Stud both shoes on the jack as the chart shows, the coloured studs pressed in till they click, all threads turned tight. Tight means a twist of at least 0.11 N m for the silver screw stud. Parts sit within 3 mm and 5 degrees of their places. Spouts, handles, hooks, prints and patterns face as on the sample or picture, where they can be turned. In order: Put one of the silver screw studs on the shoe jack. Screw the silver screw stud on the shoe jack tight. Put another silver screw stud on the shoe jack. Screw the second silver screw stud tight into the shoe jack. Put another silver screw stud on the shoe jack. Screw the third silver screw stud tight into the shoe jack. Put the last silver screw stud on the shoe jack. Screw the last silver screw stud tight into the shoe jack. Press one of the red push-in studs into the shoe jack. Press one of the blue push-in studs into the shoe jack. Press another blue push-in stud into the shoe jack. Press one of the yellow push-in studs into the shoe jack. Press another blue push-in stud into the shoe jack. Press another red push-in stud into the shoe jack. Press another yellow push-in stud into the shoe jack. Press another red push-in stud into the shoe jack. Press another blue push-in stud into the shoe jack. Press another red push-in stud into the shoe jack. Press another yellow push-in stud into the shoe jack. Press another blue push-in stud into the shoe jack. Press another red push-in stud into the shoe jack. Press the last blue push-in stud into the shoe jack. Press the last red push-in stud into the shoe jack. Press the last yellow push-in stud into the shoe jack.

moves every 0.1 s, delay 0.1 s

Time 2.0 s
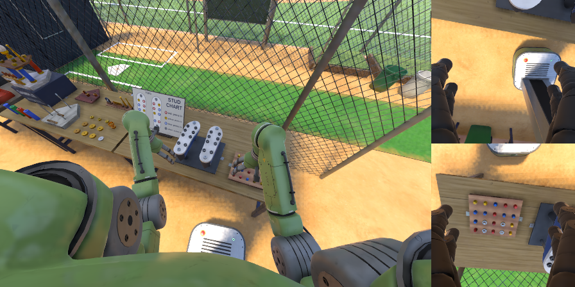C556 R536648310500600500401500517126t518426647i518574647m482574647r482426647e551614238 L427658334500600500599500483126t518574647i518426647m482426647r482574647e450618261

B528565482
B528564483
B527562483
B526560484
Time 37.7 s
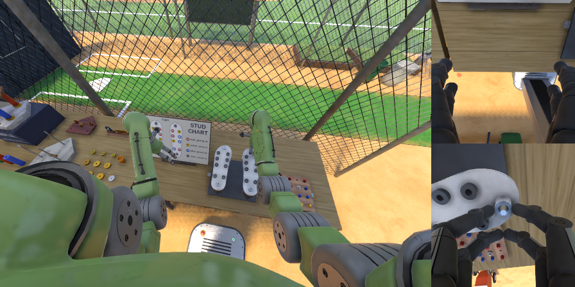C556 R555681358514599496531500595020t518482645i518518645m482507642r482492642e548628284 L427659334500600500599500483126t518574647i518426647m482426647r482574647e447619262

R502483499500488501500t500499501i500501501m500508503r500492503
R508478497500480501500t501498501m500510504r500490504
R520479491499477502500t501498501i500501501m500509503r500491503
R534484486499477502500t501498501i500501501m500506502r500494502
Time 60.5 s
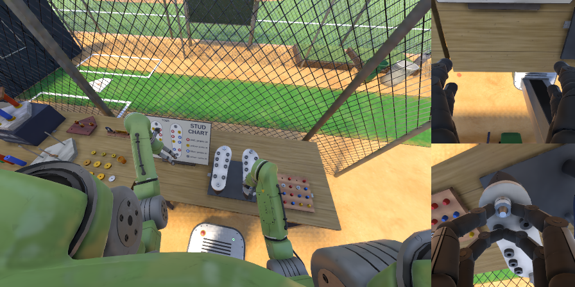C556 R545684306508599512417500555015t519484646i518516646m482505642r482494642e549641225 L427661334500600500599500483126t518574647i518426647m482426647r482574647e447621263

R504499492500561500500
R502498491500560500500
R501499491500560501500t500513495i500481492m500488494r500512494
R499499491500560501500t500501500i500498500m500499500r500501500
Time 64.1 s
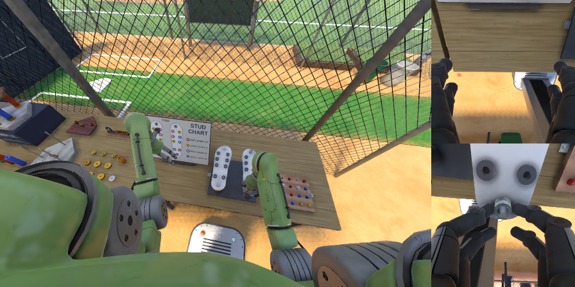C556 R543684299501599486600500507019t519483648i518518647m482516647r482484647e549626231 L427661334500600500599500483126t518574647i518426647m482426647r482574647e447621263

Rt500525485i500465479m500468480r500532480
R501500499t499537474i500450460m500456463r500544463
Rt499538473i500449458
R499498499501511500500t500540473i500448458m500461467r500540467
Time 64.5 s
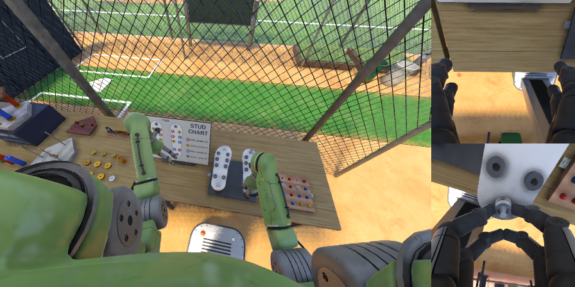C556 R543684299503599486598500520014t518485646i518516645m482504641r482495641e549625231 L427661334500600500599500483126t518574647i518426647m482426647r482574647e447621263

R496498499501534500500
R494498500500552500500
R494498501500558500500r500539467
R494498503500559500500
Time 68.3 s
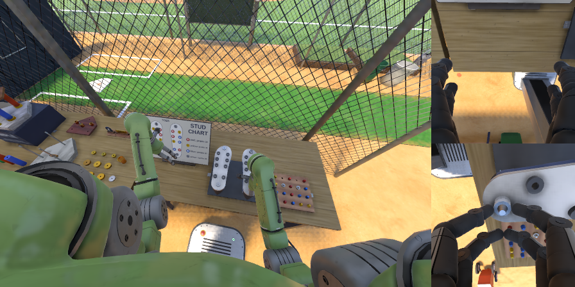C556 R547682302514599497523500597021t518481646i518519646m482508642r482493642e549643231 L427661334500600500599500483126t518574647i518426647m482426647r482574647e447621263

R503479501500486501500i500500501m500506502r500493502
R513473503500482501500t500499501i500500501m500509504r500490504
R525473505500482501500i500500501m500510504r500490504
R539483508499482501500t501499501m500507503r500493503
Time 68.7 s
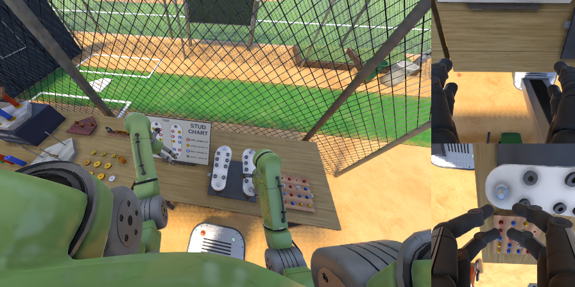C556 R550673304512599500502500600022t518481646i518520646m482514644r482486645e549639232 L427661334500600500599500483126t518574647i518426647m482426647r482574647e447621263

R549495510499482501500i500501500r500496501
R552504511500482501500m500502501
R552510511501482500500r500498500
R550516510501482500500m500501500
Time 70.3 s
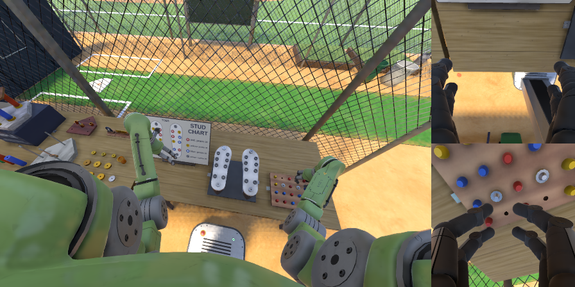C556 R626709320505599511412499547024t519480647i518520646m482520646r482480646e571638257 L427661334500600500599500483126t518574647i518426647m482426647r482574647e447621263

R503523502502483498500
R499513501501490499500
Re501487502
hold
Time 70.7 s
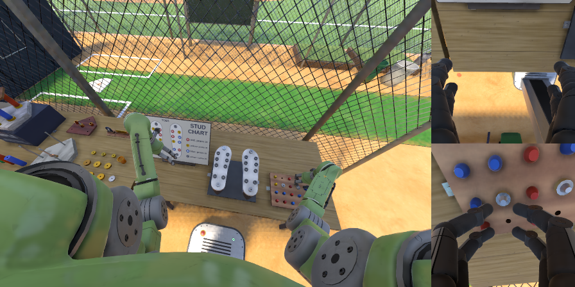C556 R627715321504599513405500532024t519480647i518520646m482520646r482480646e573638258 L427661334500600500599500483126t518574647i518426647m482426647r482574647e447621263

Re500487501
R499500499
hold
hold
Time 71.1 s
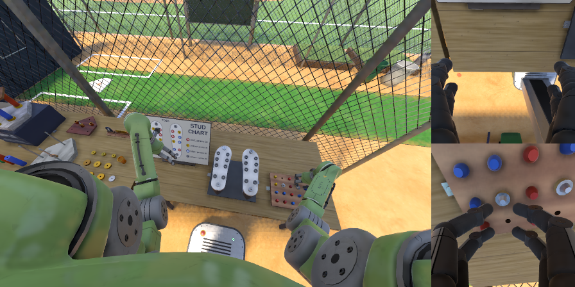C556 R627715321504599513405500533024t519480647i518520646m482520646r482480646e573638258 L427661334500600500599500483126t518574647i518426647m482426647r482574647e447621263

R499499499500499500500
hold
hold
hold
R499508499e499508500
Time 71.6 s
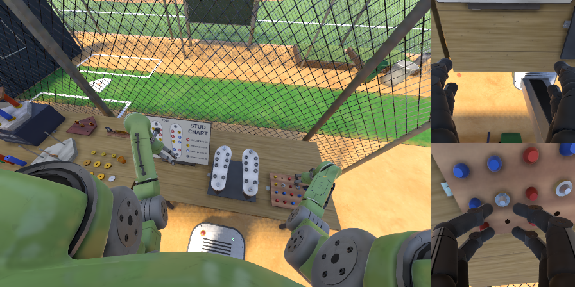C556 R627715321504599513405500532024t519480647i518520646m482520646r482480646e572638258 L427661334500600500599500483126t518574647i518426647m482426647r482574647e447621263

R499515499
R499516499
R500511500501501499500
R499508499
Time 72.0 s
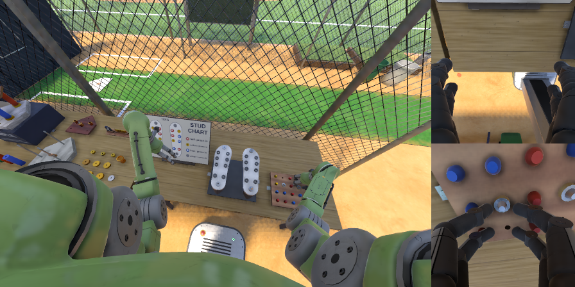C556 R627719321504599513405500532024t519480647i518520646m482520646r482480646e573639258 L427659334500600500599500483126t518574647i518426647m482426647r482574647e447620263

hold
hold
Rt500503500i500498500m500498500r500502500
Rt500504500i500496500m500496500r500504500
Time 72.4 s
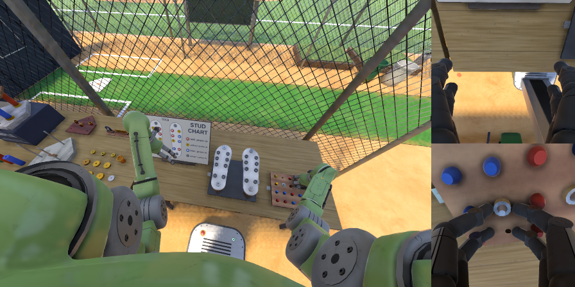C556 R627720321505599513405500533024t519480647i518520646m482520646r482480646e573639259 L427659334500600500599500483126t518574647i518426647m482426647r482574647e447620263

Rm500496500
Rt500502499
R499500498t500504499i500496499m500497499r500503499
R499497498t500505499i500495499m500496499r500504499
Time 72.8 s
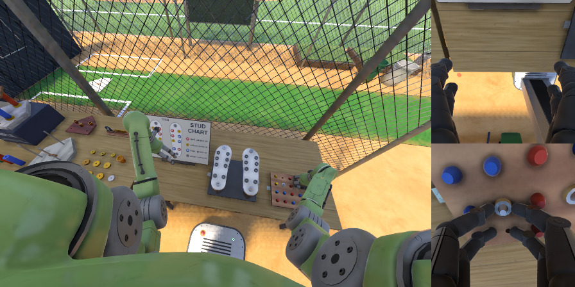C556 R627720321505599513405500533019t519482647i518518646m482516646r482483646e573639258 L427659334500600500599500483126t518574647i518426647m482426647r482574647e447620263

R500493499
R500491500i500494498
R499492498
R498495495
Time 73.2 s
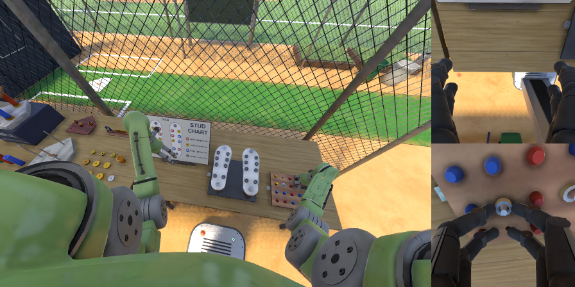C556 R627718321505599513405500533018t519484647i518518647m482513645r482487645e572639258 L427659334500600500599500483126t518574647i518426647m482426647r482574647e447620263

R498499493
R499504495
R499507498
R499507500
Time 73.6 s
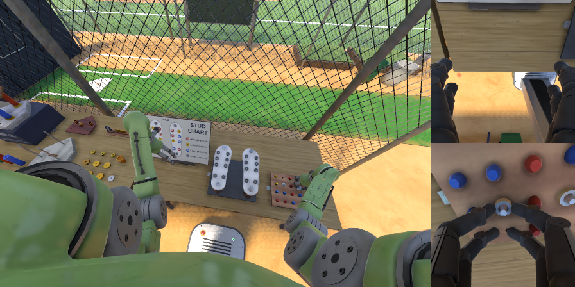C556 R626718319505599513405500533018t519484647i518518646m482513645r482487645e571640257 L427659334500600500599500483126t518574647i518426647m482426647r482574647e447620263

R499506499
hold
R499500499
R499499499
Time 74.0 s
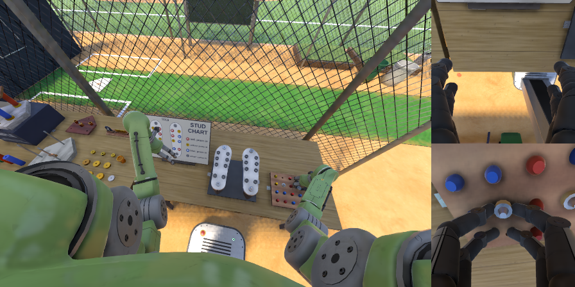C556 R626720319505599513405500533018t519483647i518518646m482513645r482487645e572640257 L427659334500600500599500483126t518574647i518426647m482426647r482574647e447620263

hold
hold
R500490499t500506497i500492497m500496498r500504498
R499480499500497500500t500508497i500490497m500494498r500506498
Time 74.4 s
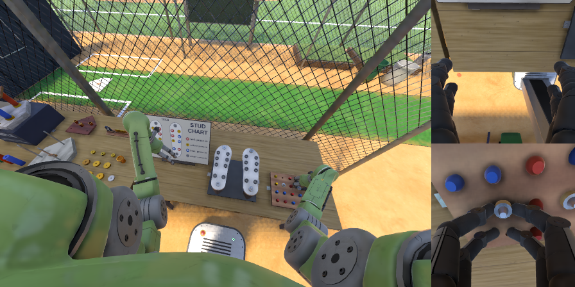C556 R626720319505599513405500533018t519483647i518518646m482513645r482487645e571640257 L427659334500600500599500483126t518574647i518426647m482426647r482574647e447620263

R494468500498485499500i500489497m500495498
R485461500496473497500t500509497i500487496m500495498r500505498
R473457500496467497500t500511496i500484494m500494497r500506497
R461459499496465497500t500512495i500482493m500493497r500507497
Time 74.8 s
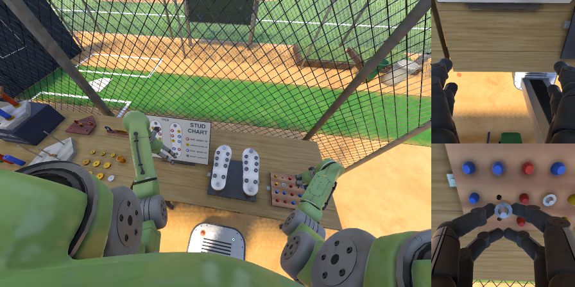C556 R622706319504599511400504506017t519484647i518517646m482507643r482493643e569639255 L427659334500600500599500483126t518574647i518426647m482426647r482574647e447620263

R452463497495465497500t500514494i500480492m500492496r500508496
R448466496495465498500t500515493i500478490m500490495r500510495
R447468496495465499500t500516493i500477490m500489495r500511495
R447469496495465500500
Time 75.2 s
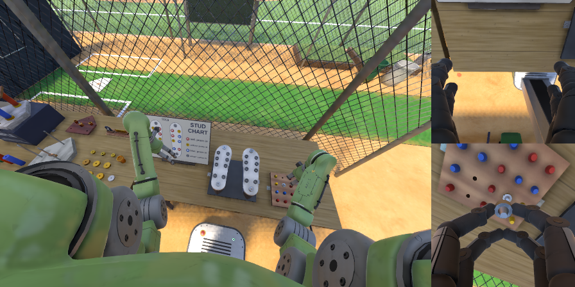C556 R600688318504600507413507451016t519485646i518517646m482505642r482494642e558639248 L427659334500600500599500483126t518574647i518426647m482426647r482574647e447620263

R447470495496464500500
R447471494496464500500
R446474493496465500500
R444477492496465501500
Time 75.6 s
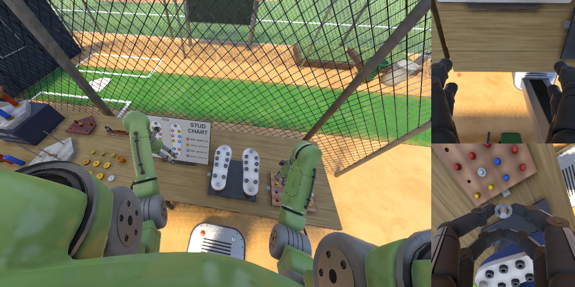C556 R580677316503600503444505418016t519485646i518517646m482505642r482494642e553636245 L427659334500600500599500483126t518574647i518426647m482426647r482574647e447620263

R443481492496464502500
R443485492496464502500
R444490492496465502500
R444494491496465502500
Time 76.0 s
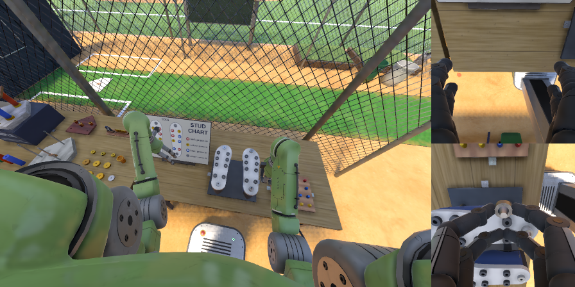C556 R553670312502600498498498400016t519485646i518517646m482505642r482494642e549629240 L427659334500600500599500483126t518574647i518426647m482426647r482574647e447620264

R443496491496465502500
R443498491496465503500
R445499492497465504500
R446500492497464504500
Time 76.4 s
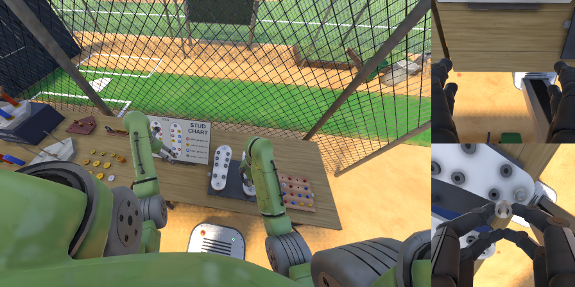C556 R529669309501600494548494412016t519485646i518517646m482505642r482494642e547625240 L427659334500600500599500483126t518574647i518426647m482426647r482574647e447620263

R446500492497464504500
R447499493497465505500
R451502494497465505500e487490513 Le500501500
R457506495498465505500e488492512
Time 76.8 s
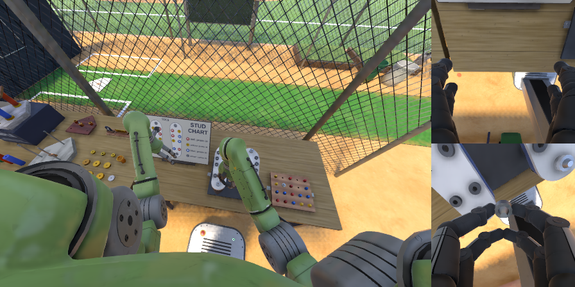C556 R507669306500599489585494448016t519485646i518517646m482505642r482494642e542622246 L427659334500600500599500483126t518574647i518426647m482426647r482574647e447620263

R473513496498465506500
R489518497498468506500
R498512498499480504500
R501504498500492502500
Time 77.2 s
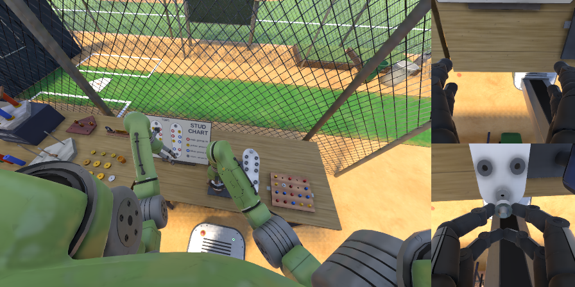C556 R500675305499599486599499486016t519485646i518517646m482505642r482494643e540623248 L427660334500600500599500483126t518574647i518426647m482426647r482574647e448621263

R501500499t500513495i500480492m500493497r500507497
Rt500508497i500487495m500499500r500501500
R501500499t500506498i500490497m500501501r500498501
R501504499m500501500r500499500
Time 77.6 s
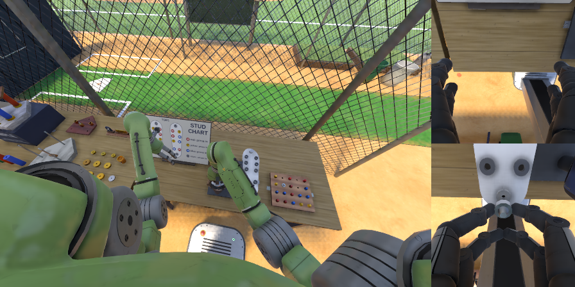C556 R500676305499599486599500490017t519484647i518517646m482506643r482493643e540623248 L427660334500600500599500483126t518574647i518426647m482426647r482574647e447621263

R501509499
R501512499
R501511499
R501509499
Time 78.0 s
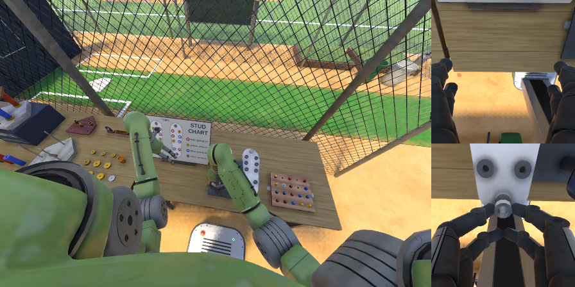C556 R500680305499599486599500490017t519484647i518517646m482507643r482492643e540625247 L427660334500600500599500483126t518574647i518426647m482426647r482574647e447621263

R500507499
R500506498e500508500
R501504499e500507500
R501502499e500503500
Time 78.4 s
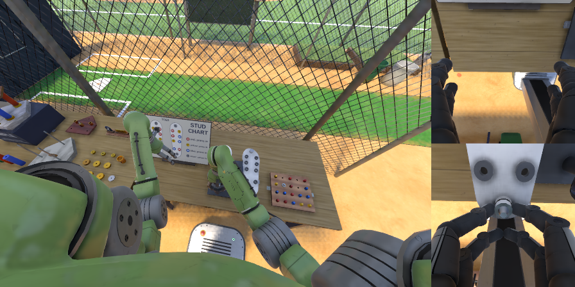C556 R500682305499599486599500490017t519484647i518517646m482507643r482492643e540626247 L427659334500600500599500483126t518574647i518426647m482426647r482574647e447620263

Rt500509497i500487495m500497499r500503499
Rt500511496i500484494m500495498r500505498
Rt500512495i500482493m500493497r500507497
R500501499500504500500t500514494i500480492m500491496r500509496
R497501500500525500500i500479491
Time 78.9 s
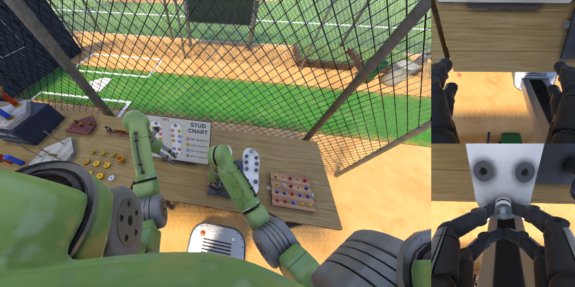C556 R500682305499599487599500489016t519484646i518517646m482506643r482494643e540627247 L427658334500600500599500483126t518574647i518426647m482426647r482574647e447620264

R495501501500548500500t500513495i500481492m500493496r500507496
R494501503500559500500t500512495r500507497
R494501505500561501500i500482493m500494497r500506497
R496501506500562501500i500483493
